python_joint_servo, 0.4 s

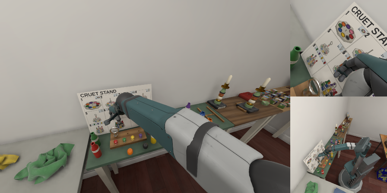R joints -66 11 94 34 -1, 285 535 151, 4 6 -100, 39 92 7, 43, tips 15 18 125, 24 76 125, 7 76 125. Torso joints 399. Base. Camera 19 214 570, 74 38 -55, 46 -89 0
arm.servo_j([-1.148, 0.191, 1.648, 0.589, -0.024])
arm.gripper.move(0.043)
arm.move_thumb(0.015, 0.018, 0.125)
arm.move_index(0.024, 0.076, 0.125)
arm.move_middle(0.007, 0.076, 0.125)
torso.move(0.399)
base.move(0.000, 0.000, 0.000)

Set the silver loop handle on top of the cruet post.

arm.servo_j([-1.187, 0.236, 1.662, 0.525, 0.000])
arm.gripper.move(0.042)
arm.move_thumb(0.015, 0.017, 0.125)
arm.move_index(0.024, 0.075, 0.125)
